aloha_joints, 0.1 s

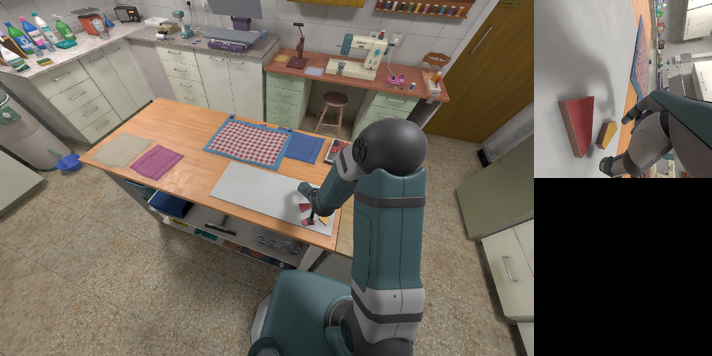R joints -22 38 134 -43 -50, 517 165 39, 53 -29 -80, 50 86 2, 41, tips 15 8 124, 15 85 125, 6 44 74. Torso joints 709. Base. Head 19 53. Camera 10 198 772, 57 20 -80, 33 -94 0
[-0.380, 0.658, 2.340, -0.751, -0.881, 0.43, 0.015, 0.008, 0.124, 0.015, 0.085, 0.125, 0.006, 0.044, 0.074, 0.709, 0.000, 0.000, 0.000, 0.337, 0.926]

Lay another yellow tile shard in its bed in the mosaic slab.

[-0.382, 0.689, 2.317, -0.757, -0.877, 0.37, 0.015, 0.013, 0.124, 0.016, 0.080, 0.125, 0.006, 0.043, 0.074, 0.708, 0.000, 0.000, 0.000, 0.337, 0.926]
